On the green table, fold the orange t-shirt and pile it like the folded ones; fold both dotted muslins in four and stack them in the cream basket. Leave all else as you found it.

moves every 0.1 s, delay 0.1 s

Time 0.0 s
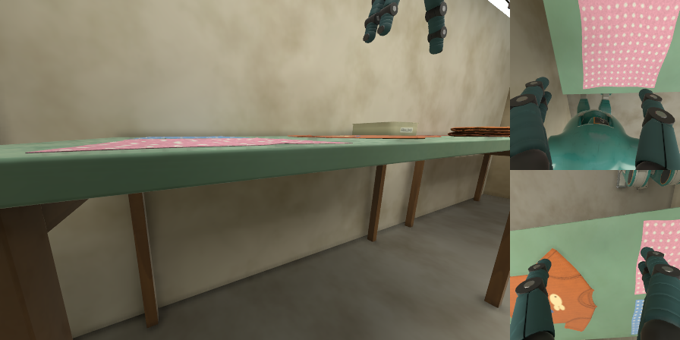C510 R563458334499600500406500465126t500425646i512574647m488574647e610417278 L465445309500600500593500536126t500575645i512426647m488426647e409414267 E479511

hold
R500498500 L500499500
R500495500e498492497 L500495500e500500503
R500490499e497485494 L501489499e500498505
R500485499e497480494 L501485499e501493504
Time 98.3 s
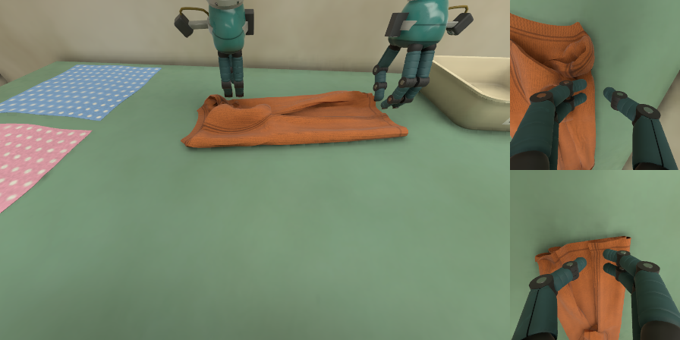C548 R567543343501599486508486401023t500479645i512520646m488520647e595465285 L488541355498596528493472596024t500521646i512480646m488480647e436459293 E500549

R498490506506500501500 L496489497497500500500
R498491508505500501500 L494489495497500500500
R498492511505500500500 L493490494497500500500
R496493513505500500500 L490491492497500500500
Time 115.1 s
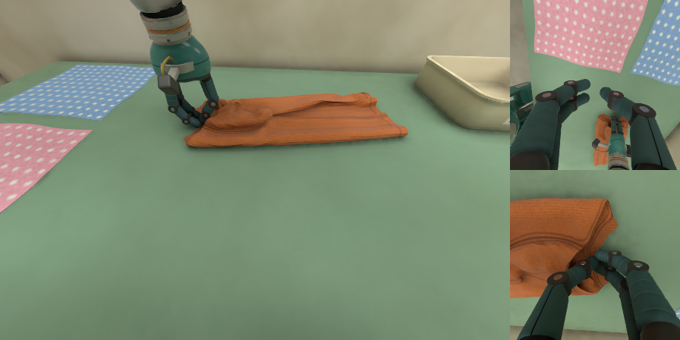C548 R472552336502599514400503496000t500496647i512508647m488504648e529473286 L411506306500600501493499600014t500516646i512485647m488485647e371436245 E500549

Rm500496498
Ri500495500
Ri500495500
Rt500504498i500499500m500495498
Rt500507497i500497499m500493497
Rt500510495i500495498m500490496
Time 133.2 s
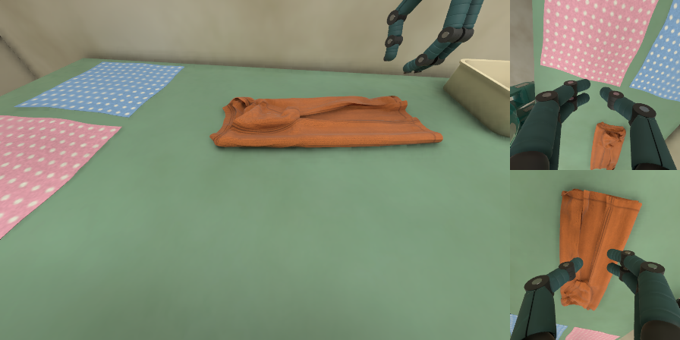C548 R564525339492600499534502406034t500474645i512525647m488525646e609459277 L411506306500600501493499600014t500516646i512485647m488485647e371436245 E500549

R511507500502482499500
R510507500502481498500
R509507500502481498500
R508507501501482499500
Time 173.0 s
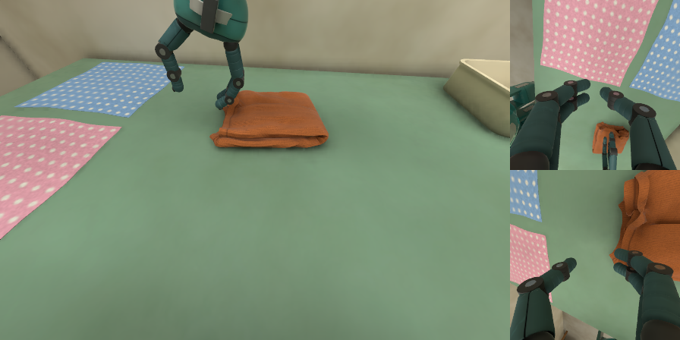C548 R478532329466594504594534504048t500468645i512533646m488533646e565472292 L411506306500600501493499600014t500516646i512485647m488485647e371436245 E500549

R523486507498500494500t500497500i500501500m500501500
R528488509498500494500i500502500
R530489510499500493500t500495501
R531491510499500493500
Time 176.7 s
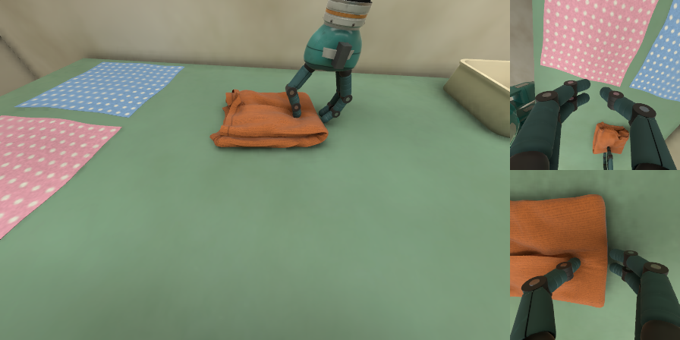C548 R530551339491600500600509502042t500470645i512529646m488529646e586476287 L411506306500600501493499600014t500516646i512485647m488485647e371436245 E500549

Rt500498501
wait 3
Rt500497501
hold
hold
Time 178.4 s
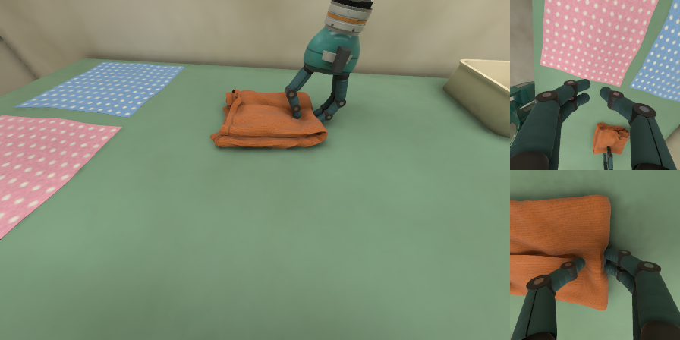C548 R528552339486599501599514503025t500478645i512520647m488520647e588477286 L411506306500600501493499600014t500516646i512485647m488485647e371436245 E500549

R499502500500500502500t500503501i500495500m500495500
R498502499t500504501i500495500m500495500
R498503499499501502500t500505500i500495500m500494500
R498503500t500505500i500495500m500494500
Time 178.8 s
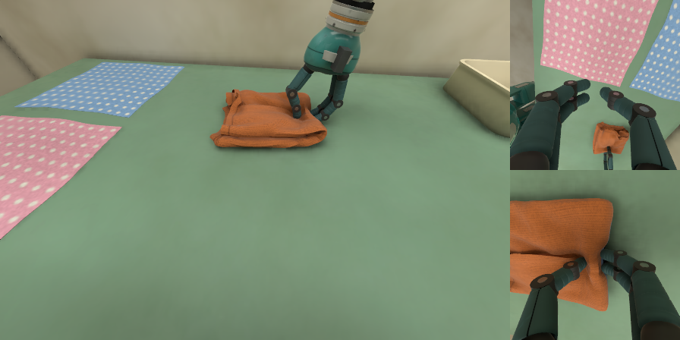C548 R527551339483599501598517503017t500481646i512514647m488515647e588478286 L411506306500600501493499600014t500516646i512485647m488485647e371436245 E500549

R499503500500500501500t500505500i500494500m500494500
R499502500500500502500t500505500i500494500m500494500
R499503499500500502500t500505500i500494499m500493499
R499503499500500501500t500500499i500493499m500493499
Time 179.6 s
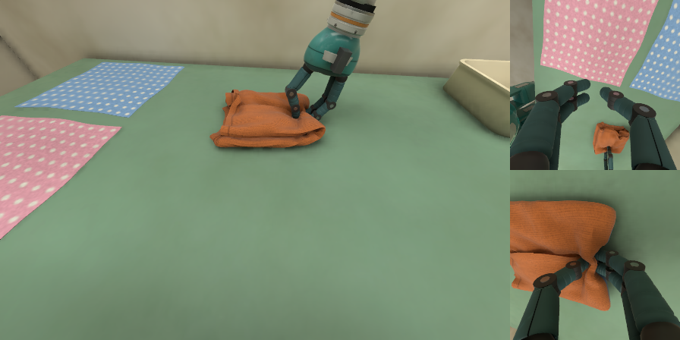C548 R526552339478598501598522503005t500483645i512505647m488505648e589479285 L411506306500600501493499600014t500516646i512485647m488485647e371436245 E500549

Rt500509498i500495497m500494497
Rt500510497i500494497m500493496
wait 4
Rt500513495i500490495m500489495
Rt500520491i500485492m500484492
Rt500521490i500484492m500483491
R499501499
R499498499
R499495499
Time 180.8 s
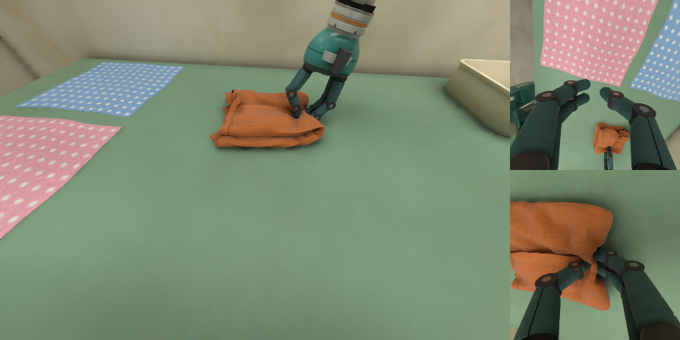C548 R526551339478598501598522503001t500486645i512504646m488505647e589479285 L411506306500600501493499600014t500516646i512485647m488485647e371436245 E500549

R498491500500500499500
R498488500500500498500
R498487500500500498500
R498487500500500498500
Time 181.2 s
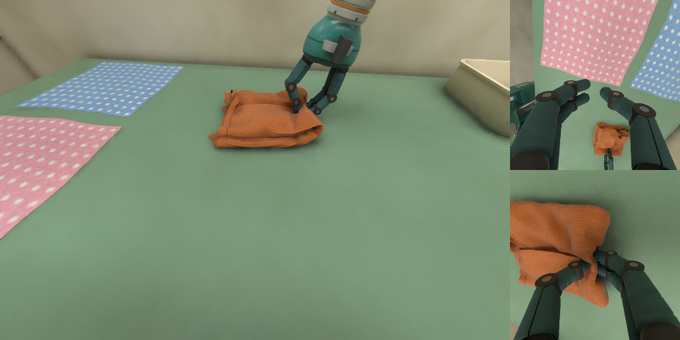C548 R525547339480598501598520503001t500486645i512504646m488505647e589476286 L411506306500600501493499600014t500516646i512485647m488485647e371436245 E500549

R498487500499500498500
R499487500499500498500
R498487500500500498500
R498488500
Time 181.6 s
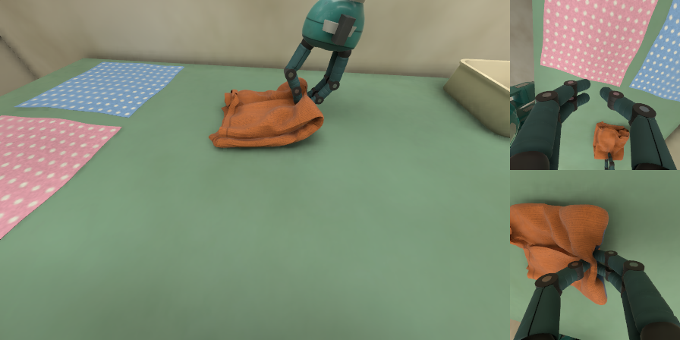C548 R525542339483599500598517503001t500486645i512504646m488505647e588473287 L411506306500600501493499600014t500516646i512485647m488485647e371436245 E500549

R499490500500500499500
R499493500
R499495500500500499500
hold
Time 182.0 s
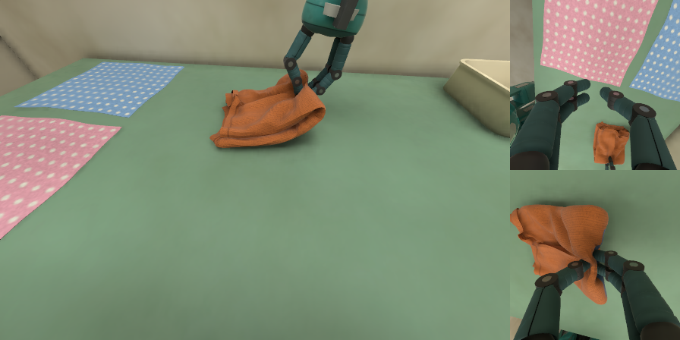C548 R524538339484599501599516503001t500486645i512504646m488505647e588470288 L411506306500600501493499600014t500516646i512485647m488485647e371436245 E500549

hold
hold
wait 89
R499498500
R498495500
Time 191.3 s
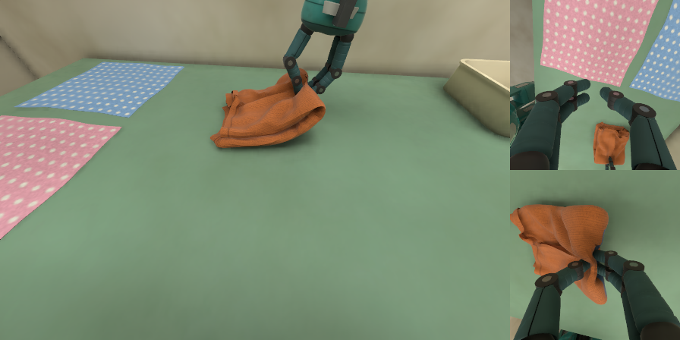C548 R524537339485599501599515503001t500486645i512504646m488505647e587470288 L411506306500600501493499600014t500516646i512485647m488485647e371436245 E500549

R497493500
R497491500500500499500
R496490500
R495488499500500499500
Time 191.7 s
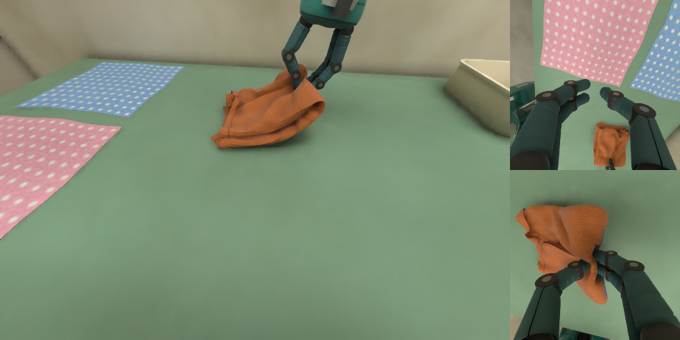C548 R523534339486599501599514503001t500486645i512504646m488505647e586468288 L411506306500600501493499600014t500516646i512485647m488485647e371436245 E500549

R494486500
R493484500500500499500
R492482499
R491480500500500499500
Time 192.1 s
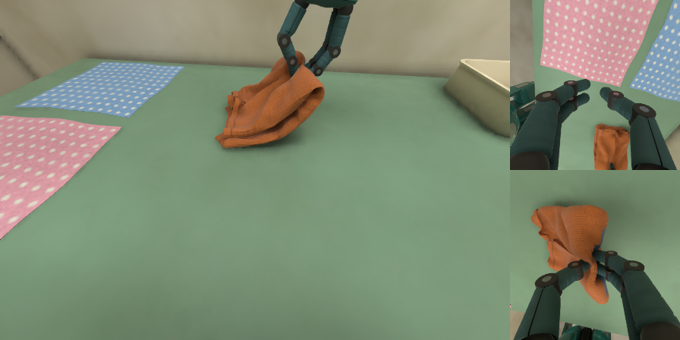C548 R520528339487599501599513503001t500486645i512504646m488505647e584464289 L411506306500600501493499600014t500516646i512485647m488485647e371436245 E500549

R491479500500500498500
R490478500500500498500
R489477499500500498500
R488476499500500498500
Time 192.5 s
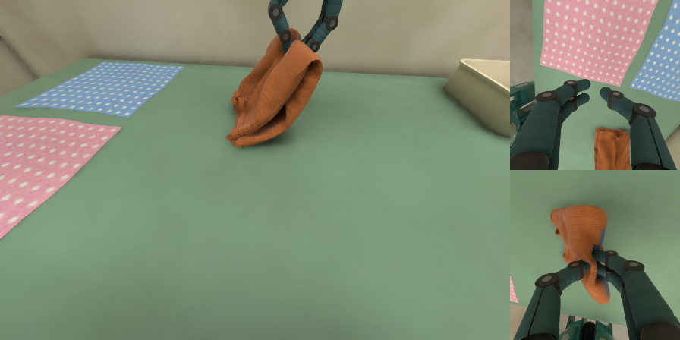C548 R516518339489599501599511503001t500486645i512504646m488505647e580459291 L411506306500600501493499600014t500516646i512485647m488485647e371436245 E500549

R487475500500500497500
R486475501500500497500
R485475501500501497500
R485476499500500497500
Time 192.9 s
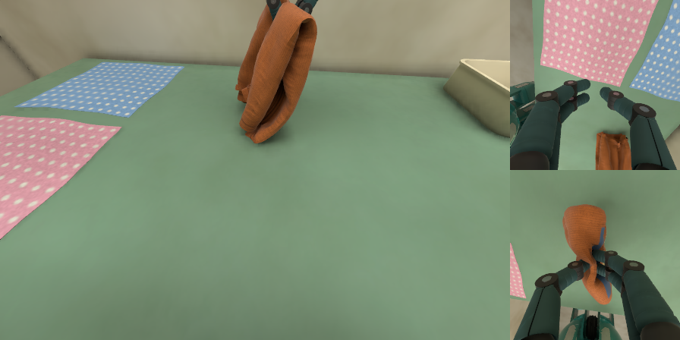C548 R511509339493600501600507503001t500486645i512504646m488505647e575454292 L411506306500600501493499600014t500516646i512485647m488485647e371436245 E500549

R488477499500500496500
R491478499500501496500
R494480497500503497500
R499481494499505499500
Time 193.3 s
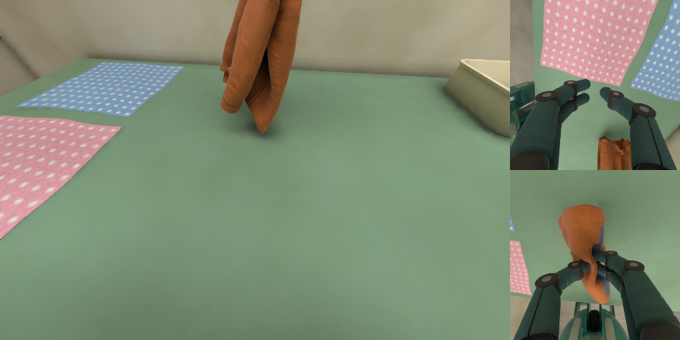C548 R506499338498600501600502502001t500486645i512504646m488505647e567448293 L411506306500600501493499600014t500516646i512485647m488485647e371436245 E500549

R505481491499508499500
R510482488499510499500
R514483485498511500500
R517484484498511500500
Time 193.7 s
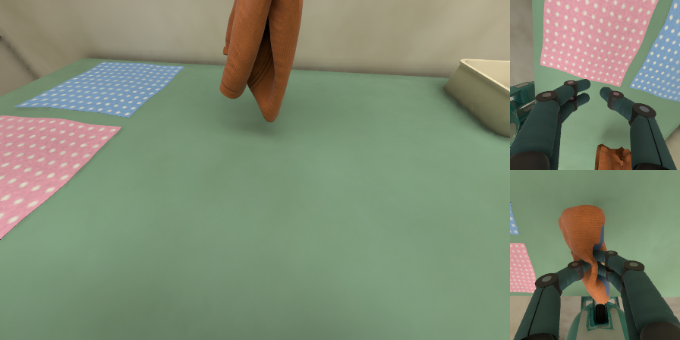C548 R508491334500600500600500491001t500486645i512504646m488505647e568443292 L411506306500600501493499600014t500516646i512485647m488485647e371436245 E500549

R518486484498511500500
R518489483498512500500
R517493484498512500500
R515496485498511499500
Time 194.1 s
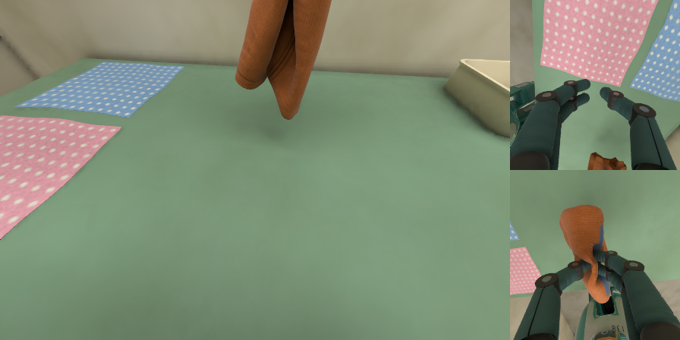C548 R515485327500600497597500474001t500487645i512504646m488505647e578440289 L411506306500600501493499600014t500516646i512485647m488485647e371436245 E500549

R514498486497511499500
R513499487497511498500
R513499488498511498500
R513498487498511498500e514494494
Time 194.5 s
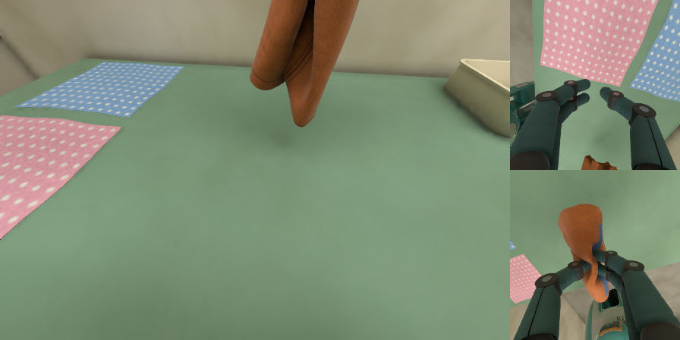C548 R522483321501600494591497458001t500487645i512504646m488505647e585439287 L411506306500600501493499600014t500516646i512485647m488485647e371436245 E500549

R513498487498511499500e514494493
R513499487498511499500
R513498487498511498500
R513500487497511498500
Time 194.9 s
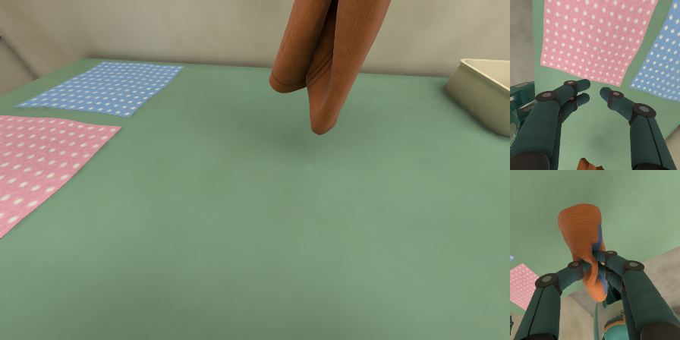C548 R528483314502600491581493442000t500487645i512503646m488505647e592437284 L411506306500600501493499600014t500516646i512485647m488485647e371436245 E500549

R513499488497511499500
R513499487498511499500
R513499487498511498500
R513499488497511498500
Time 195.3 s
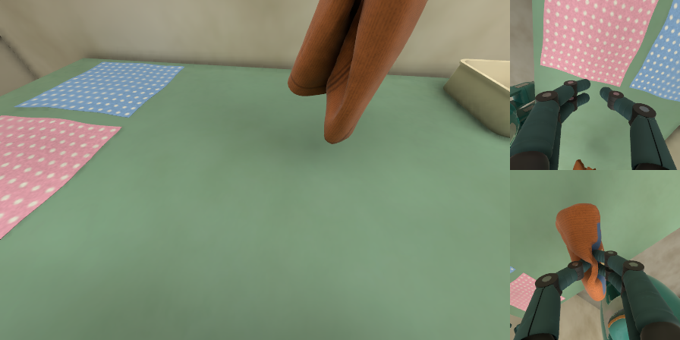C548 R534482309502599488570490429000t500487645i512503646m488505647e598436280 L411506306500600501493499600014t500516646i512485647m488485647e371436245 E500549

R513500488497511498500
R512500488498511498500
R512499488498511498500
R513499488498512499500
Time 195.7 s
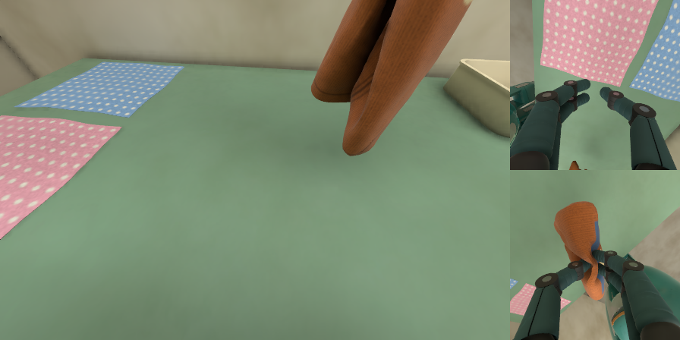C548 R539482303503599484557485419000t500487645i512503646m488505647e604436277 L411506306500600501493499600014t500516646i512485647m488485647e371436245 E500549

R513499488498512499500
R513499488498511498500
R512500488498511498500
R512500488498511498500
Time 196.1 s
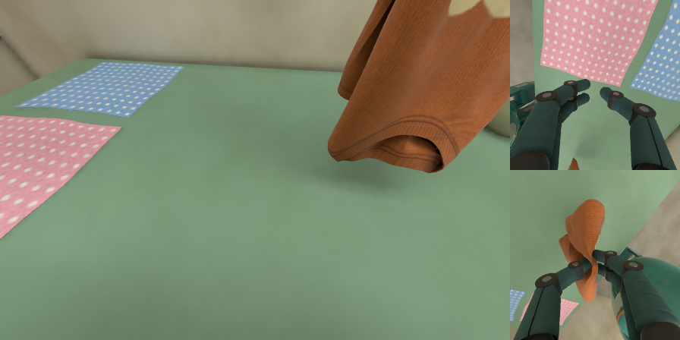C548 R545482298502598481542482411000t500487645i512503646m488505647e609435272 L411506306500600501493499600014t500516646i512485647m488485647e371436245 E500549

R512499488498511499500
R512499488498511499500
R512500489498511498500
R512500489497511498500
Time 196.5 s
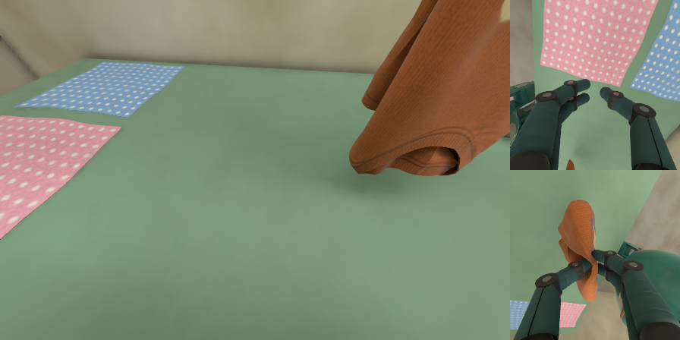C548 R550482293500598478528479406000t500487645i512503646m488505647e613435268 L411506306500600501493499600014t500516646i512485647m488485647e371436245 E500549

R512500489497511498500
R512500489498511499500
R511500489498510499500
R511499491498509498500
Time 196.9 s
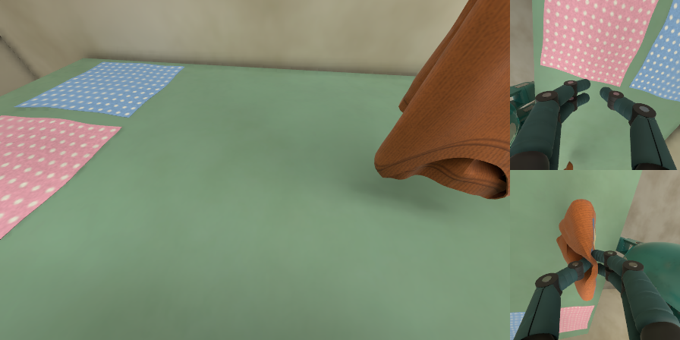C548 R555482289499597475511475404000t500487645i512503646m488505647e618434263 L411506306500600501493499600014t500516646i512485647m488485647e371436245 E500549

R509500492498508498500
R508500492499508499500
R507500493499507499500
R506500494499506499500
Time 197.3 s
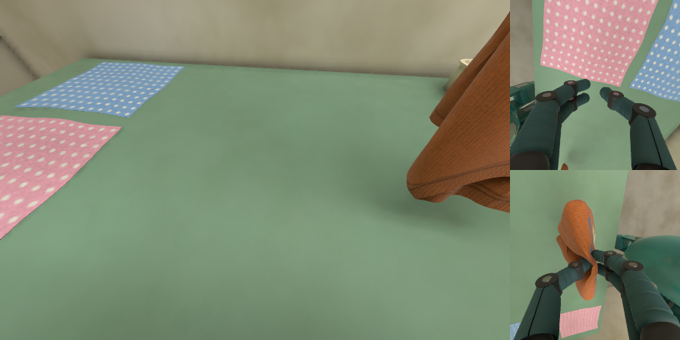C548 R559482285497596473498473404000t500487644i512502646m488505647e622434258 L411506306500600501493499600014t500516646i512485647m488485647e371436245 E500549

R505500496499505499500
R505499497499504500500
R504499497499503500500
R503500497500503500500
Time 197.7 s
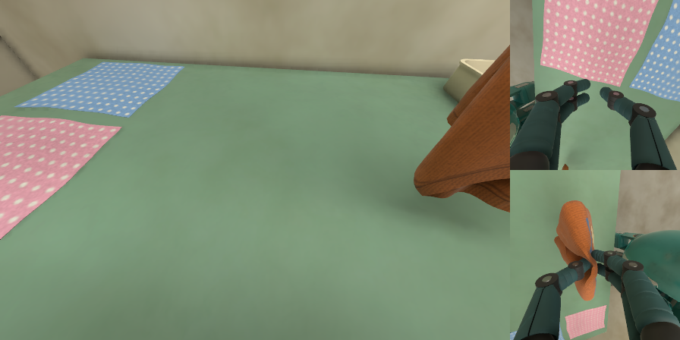C548 R562482282496596472490471405000t500487644i512502646m488505647e624434255 L411506306500600501493499600014t500516646i512485647m488485647e371436245 E500549

hold
hold
hold
hold
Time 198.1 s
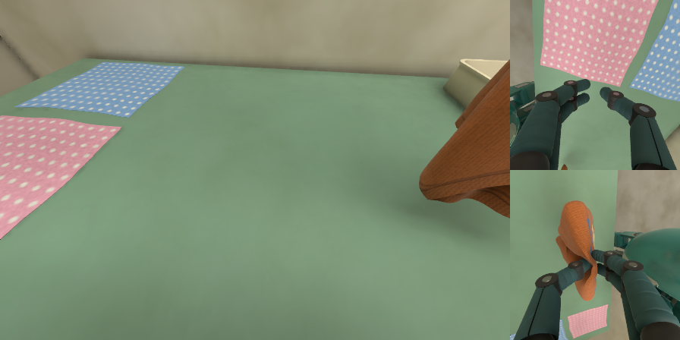C548 R562482282495596472488471405000t500487644i512502646m488505647e625434254 L411506306500600501493499600014t500516646i512485647m488485647e371436245 E500549

hold
hold
hold
hold
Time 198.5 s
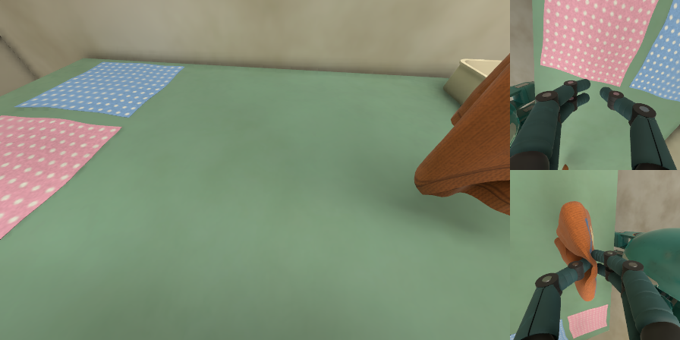C548 R562482282495596472488471405000t500487644i512502646m488505647e625434254 L411506306500600501493499600014t500516646i512485647m488485647e371436245 E500549

hold
hold
hold
hold
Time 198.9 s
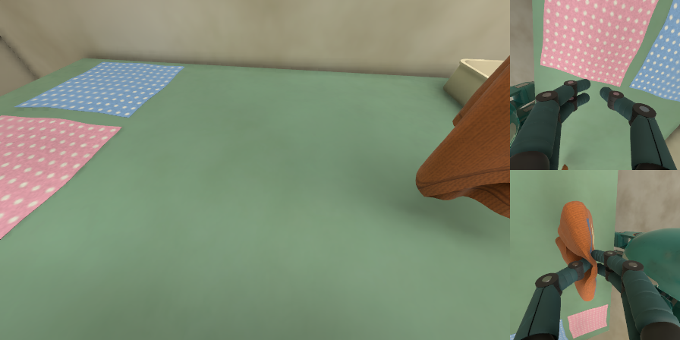C548 R562482282495596472488471405000t500487644i512502646m488505647e625434254 L411506306500600501493499600014t500516646i512485647m488485647e371436245 E500549

hold
hold
hold
hold
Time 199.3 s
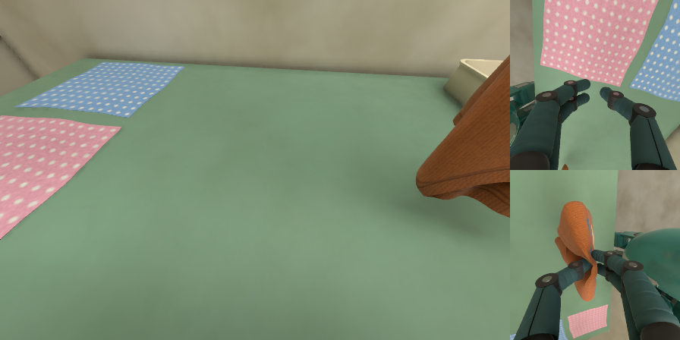C548 R562482282495596472488471405000t500487644i512502646m488505647e625434254 L411506306500600501493499600014t500516646i512485647m488485647e371436245 E500549

hold
E499499
E486495
E459485
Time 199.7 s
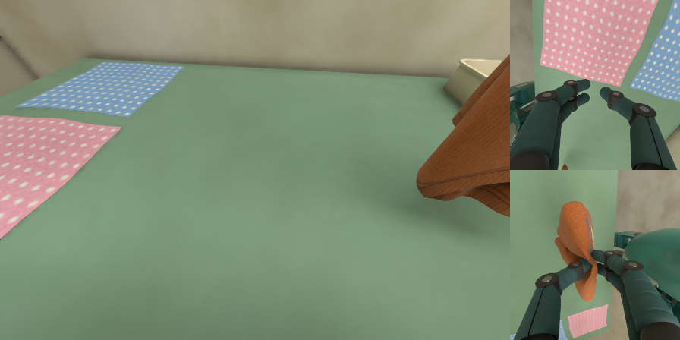C548 R562482282495596472488471405000t500487644i512502646m488505647e625434254 L411506306500600501492499600014t500516646i512485647m488485647e371436244 E500549

E425472
E395460
E377454
E376454
